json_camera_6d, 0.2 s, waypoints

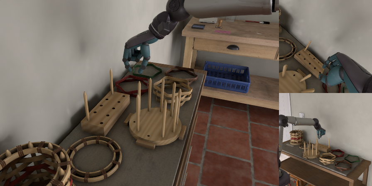R -15 -83 761, -8 85 53, -97 -18 14, 6, tips 21 28 124, 21 63 124, 6 35 74, -9 33 67, -20 34 60. Base. Camera 525, 1 -86 -52
{"arm": {"position": [-0.015, -0.083, 0.761], "rotation": [-0.214, 0.502, -0.838, -0.974, -0.176, 0.143], "gripper": 0.006, "thumb": [0.021, 0.028, 0.124], "index": [0.021, 0.063, 0.124], "middle": [0.006, 0.035, 0.074], "ring": [-0.009, 0.033, 0.067], "little": [-0.020, 0.034, 0.060]}, "base": [0.000, 0.000, 0.000]}

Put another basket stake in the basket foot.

{"arm": {"position": [-0.057, -0.104, 0.792], "rotation": [-0.214, 0.502, -0.838, -0.974, -0.179, 0.141], "gripper": 0.006, "thumb": [0.021, 0.029, 0.124], "index": [0.021, 0.065, 0.125], "middle": [0.006, 0.035, 0.074], "ring": [-0.009, 0.033, 0.067], "little": [-0.019, 0.034, 0.060]}, "base": [0.000, 0.000, 0.000]}
